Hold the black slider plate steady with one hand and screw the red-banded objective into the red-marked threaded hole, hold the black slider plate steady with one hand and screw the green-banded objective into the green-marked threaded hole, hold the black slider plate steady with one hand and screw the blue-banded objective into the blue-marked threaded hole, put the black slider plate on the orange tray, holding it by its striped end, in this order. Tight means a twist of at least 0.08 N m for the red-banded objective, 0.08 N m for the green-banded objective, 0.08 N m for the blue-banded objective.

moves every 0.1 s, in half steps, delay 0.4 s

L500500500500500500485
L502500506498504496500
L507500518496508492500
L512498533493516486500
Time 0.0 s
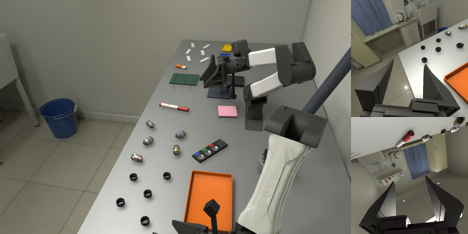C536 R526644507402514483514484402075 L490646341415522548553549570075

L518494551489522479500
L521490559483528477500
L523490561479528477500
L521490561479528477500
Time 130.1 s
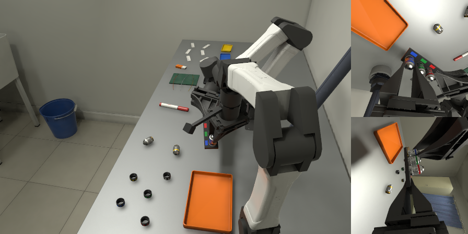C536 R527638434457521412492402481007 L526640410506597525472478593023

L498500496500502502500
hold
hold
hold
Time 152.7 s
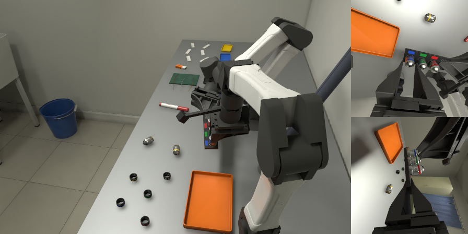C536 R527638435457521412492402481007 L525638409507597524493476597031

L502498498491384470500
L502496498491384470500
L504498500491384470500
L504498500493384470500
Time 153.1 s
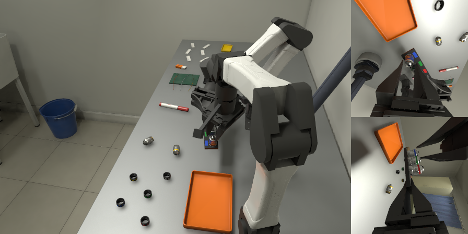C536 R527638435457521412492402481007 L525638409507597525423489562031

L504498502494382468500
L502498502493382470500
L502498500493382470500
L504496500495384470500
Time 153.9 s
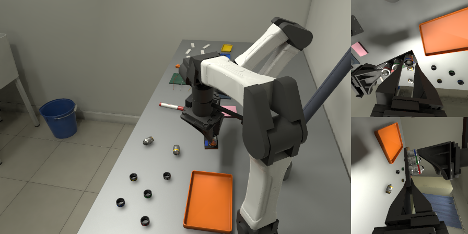C536 R527638435457521412492402481007 L526637409506597525445524420031

L502512506495414478500
L504524508497442486500
L500518506498456490500
L498508502498472494482
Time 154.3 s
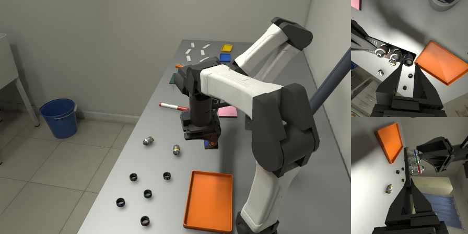C536 R527638435457521412492402481007 L527637409506597525525523406031

L498498500502520506500
L500498500505574518500
L502498500507608526500
L502500498507616530500
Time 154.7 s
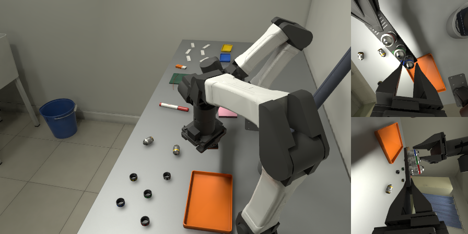C536 R527638435457521412492402481007 L527640410506597525568514428031

L498500498507616530500
L498500496507620530500
L498500496507618530500
L500500496505618530500
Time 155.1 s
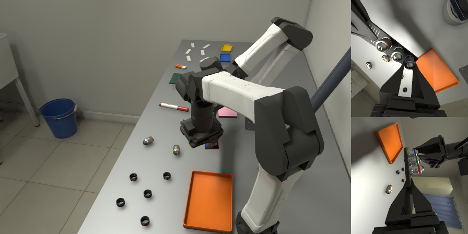C536 R527638434457521412492402481007 L527640410506597525535521409023

L498498496505618530500
L498498496505618530500
L498498494505616530500
L496498494505616530500
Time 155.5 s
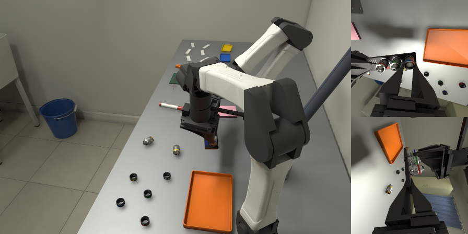C536 R527638434457521412492402481008 L527641410506597526454525415023

L496498494505618530500
L496498494505618530500
L496498494505616530500
L496498494504616532500
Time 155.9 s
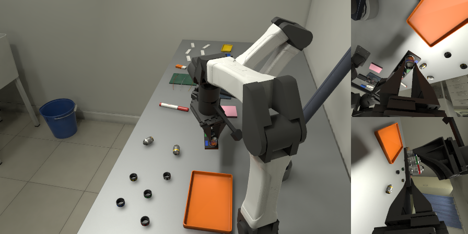C536 R527638435457521412492402481008 L527641410506597526404512476023

L496498496504616532500
L496498496504618532500
R502476496 L494498496506616532500
L492498496507608530510
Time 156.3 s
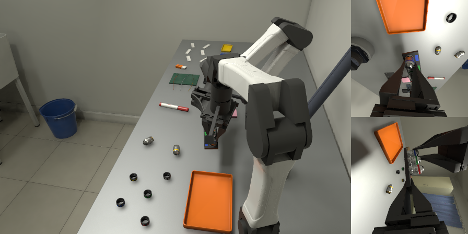C536 R527638435457521412492402481008 L526641410507597525416492553023

L496498498503574522508
R502476496 L496498496501534512500
hold
hold
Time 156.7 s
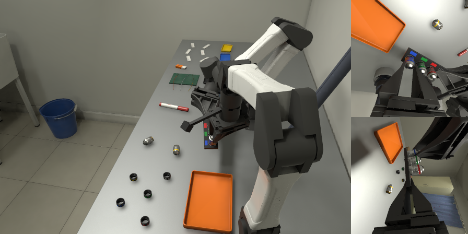C536 R527638434457521412491402481007 L526641410507597525482477596023

hold
L496500498
hold
hold
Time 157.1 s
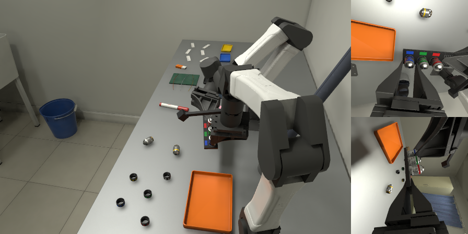C536 R527638434457521412492402481007 L526641410506597525517475595031

L496490496498486496500
L494480494496466490500
L496482496495434482500
L498492498493406476500
L498498496491388472500
L500498496491384470500
L500496498491382470500
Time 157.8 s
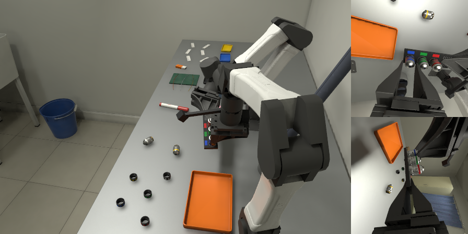C536 R527638434457521412492402481007 L525639409507597524506475597031

L502500500491388472500
L504512502493412476500
L504524504495440484500
L502520506497456488500
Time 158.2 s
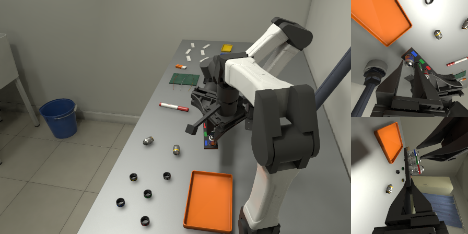C536 R527638434457521412492402481007 L525638409507597524438485577031

L502508504498462490500
L502502502498474494500
hold
hold
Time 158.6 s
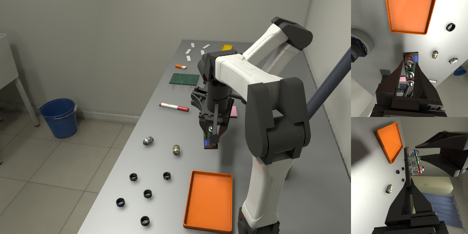C536 R527638434457521412492402481007 L526639409507597524404501527031

L496500502502498498482
hold
hold
hold
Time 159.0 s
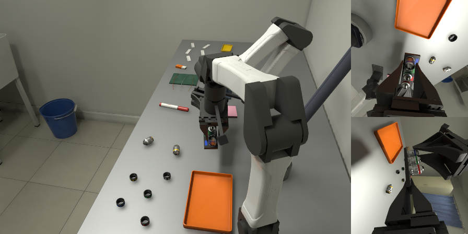C536 R527638434457521412492402481007 L526641409507597524401505510031

L500500502502508502500
L498500502503544512500
L496502502507586524500
L498502502509612530500
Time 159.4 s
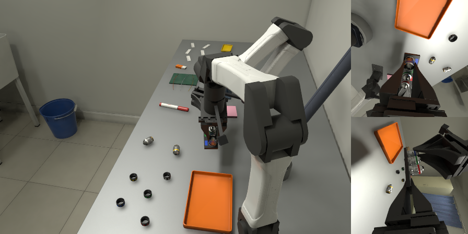C536 R527638434457521412492402481007 L526641409508597524401506509023

L500500502508618532500
L500500502509618530500
R502476494 L500500502507616530500
L498498500507616530500
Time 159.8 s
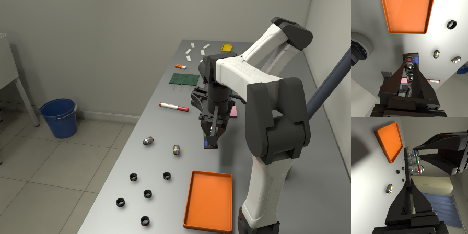C536 R527638435456521412492402481007 L526641409507597524411495546023

L500498500507612528500
L504498498503578520500
hold
L502500496498514504500
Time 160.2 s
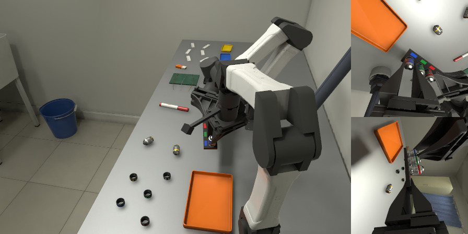C536 R526638434456521413493402480007 L525641410506597524472478593023

hold
hold
L502498496500510502510
L500498496498510502508
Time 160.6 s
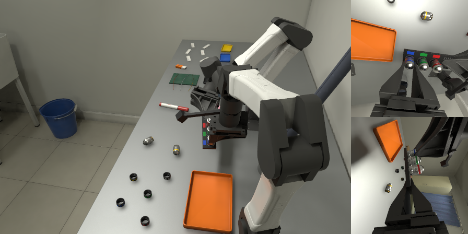C536 R526638434456521413493402480007 L525641410506597525513475596023

hold
L502498498
L500494500
L492478496502496500500
L490464492502484498500
L492470494500448490500
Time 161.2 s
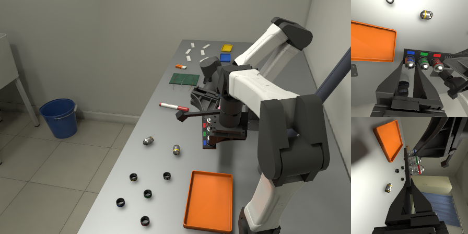C536 R526638435456521413493402480007 L525641410506597524516476596031

L498486496495412478500
L500498496493390470500
L502502496493384470500
L504500496493382470500
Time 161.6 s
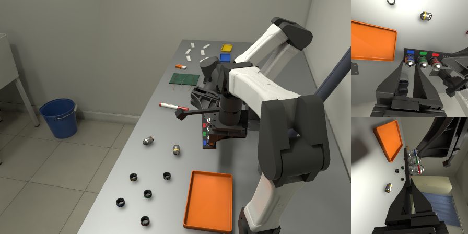C536 R526638435456521413493402480007 L524638409505597524512475596031

L502498498493390470500
L502494502497426480500
L502490504502466490527
L503486516508484494500
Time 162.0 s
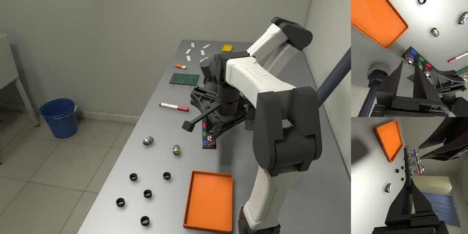C536 R526638434456521413493402480007 L524636409505597525445482582031

L503484530514482493500
L502484546521476489500
L499486556525474487500
L497484564525474487500
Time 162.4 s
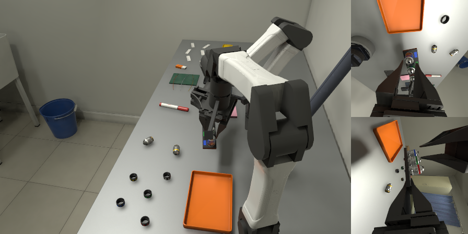C536 R526638434456521413493402480007 L525635409506596526410494542033

L495480566525474487500
L495480568523474487500
L495486562521478489500
L496504552516484493500
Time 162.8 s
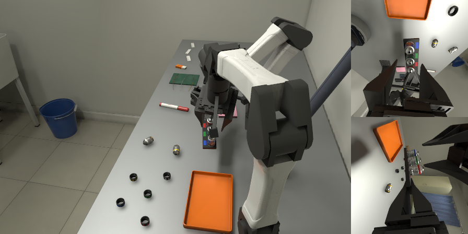C536 R526638434456521413493402480007 L525633416507592538404496528058

L494522538510490494500
L495532524
L501530514
L500520506
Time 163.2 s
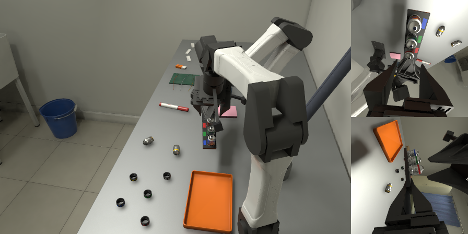C536 R526638434456521413493402480007 L525629428507585553401501512058

hold
hold
hold
L502510502
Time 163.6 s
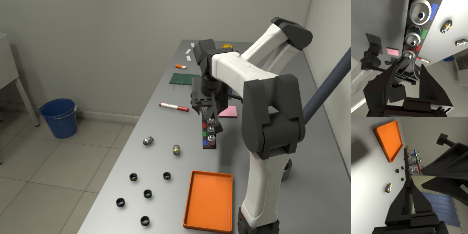C536 R526638434456521413493402480007 L525633434507582557400503508058

L502516504
L502524508498498500500
L501528512
L503528512
L504522508
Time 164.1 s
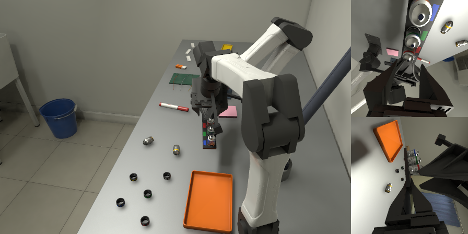C536 R526638434456521413493402480007 L525634434507582557400503507058

hold
hold
hold
L502506502500500500460
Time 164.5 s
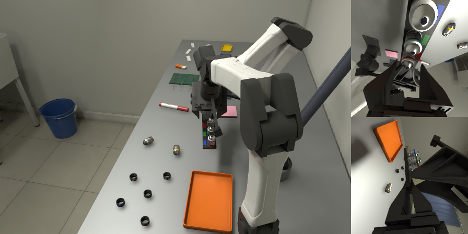C536 R526638434456521413493402480007 L525639436506582557400503507058

L502506502500500500460
L500506500500498500460
L500506500498498500490
L502506500498500500490
L500504500500500500490
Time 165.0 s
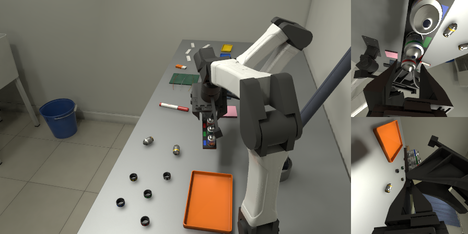C536 R526638434456521413493402480007 L525639436506582557400503507051

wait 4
R502490498498496504500 L502494506502500502500
R500500502500500500519 L501484512506500502500
R502502500500500498500 L501482512
hold
hold
R500498502 L497484514508498502500
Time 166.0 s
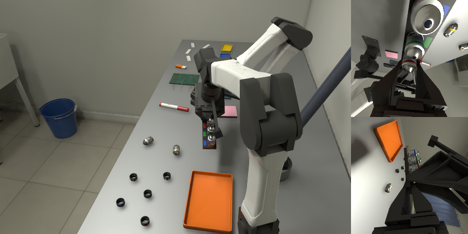C536 R526638435455521413493402480012 L525640436506582557400503507041

R500496508500500500500
R501494518 L498484510
R500490538502500500500 L496492494504500502500
R501486554504498500500 L495502476500502504500
R501480560502500502500 L494508452496504506500
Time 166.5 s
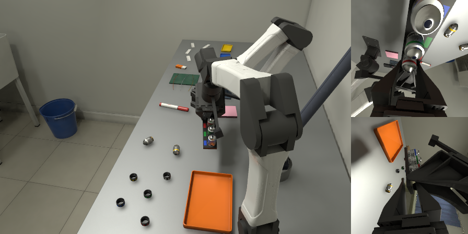C536 R526638435455521413493402480026 L526639436506582557400503507041

R501478558 L491510434494504506500
R502480548496500504500 L494514420492504504500
R498482534 L498518414490506504500
R499488518 L500520410490508502500
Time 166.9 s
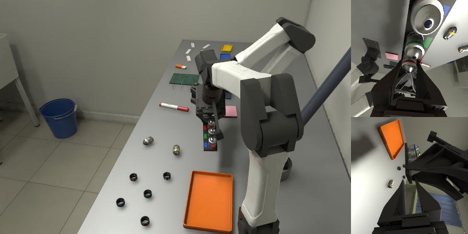C536 R526638442456524413492403478026 L525642434506583555400503507041

L498522410490508502500
L498524408490506502500
L500524410488506499500
L500526422490506500500
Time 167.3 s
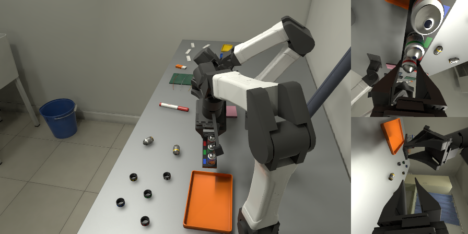C536 R527635451456522413493403479026 L525647418506588547401502510041

R496494502498502500500 L497532440494506500500
L496540462496504500500
L497542480
R500498500 L498534496502500500500
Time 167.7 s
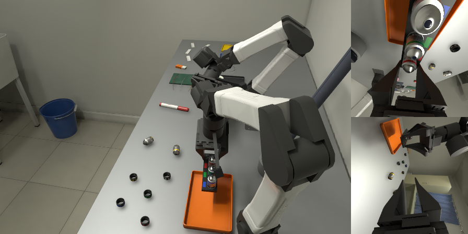C536 R527635452456522413493403479026 L524654400509592538401503515041

L500520504
L498508506
hold
hold
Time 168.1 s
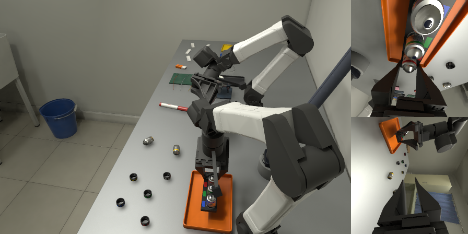C536 R527634452455522413493402479026 L524662390511594533402505517041

L500498502
L500500502
L498506502
L496514504
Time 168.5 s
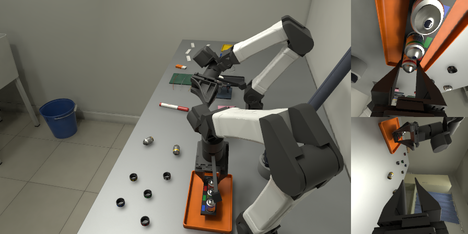C536 R527634452455522413493402479026 L524665390511594534402505517041

L496522506500502502500
L498528508
L498522504502500502500
L500514502
L498506502
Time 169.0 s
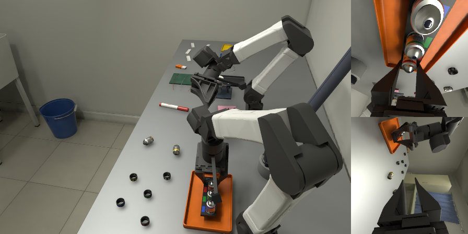C536 R527634452455522413493402479026 L524667390511594533402505517041

hold
hold
L500504502502500502515
hold
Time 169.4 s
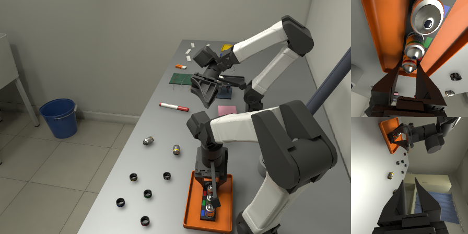C536 R527634452455522413493402479026 L524671391511594533402505518041

hold
hold
L498498502
L498484502500500500500
L496460502
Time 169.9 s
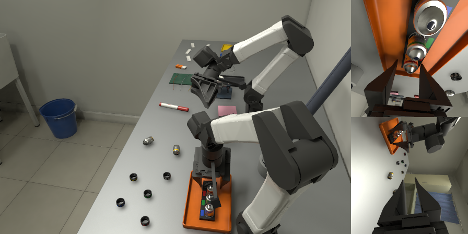C536 R527634452455522413493402479026 L524671391511594534402505518056

L496430506
L496408506
L496402500500500500500
L500416496
L502438494
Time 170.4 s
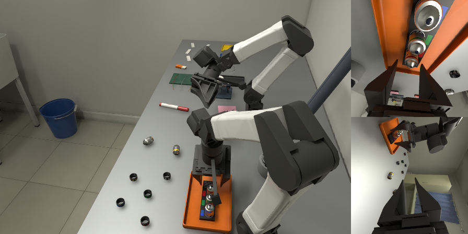C536 R527634452455522413493402479026 L524667391511594533402506517056

L502460496
hold
L500490500
hold
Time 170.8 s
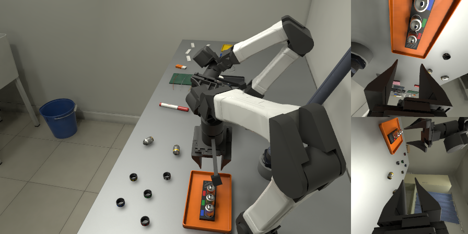C536 R527634452455522413493402479026 L524650391511594533402505517056

hold
hold
hold
hold
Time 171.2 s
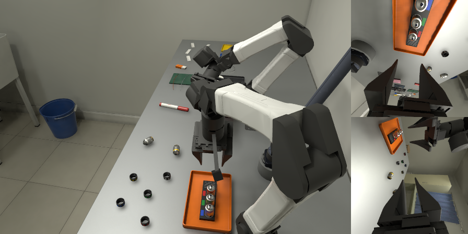C536 R527634452455522413493402479026 L524647391511594532402506517056

hold
hold
hold
hold
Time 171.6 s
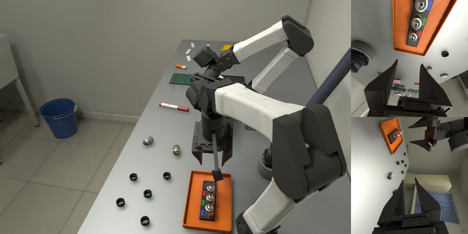C536 R527634452455522413493402479026 L524647391511594532402506517056

hold
hold
hold
hold
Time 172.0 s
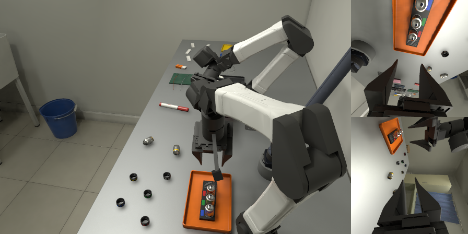C536 R527634452455522413493402479026 L524647391511594532402506517056

done
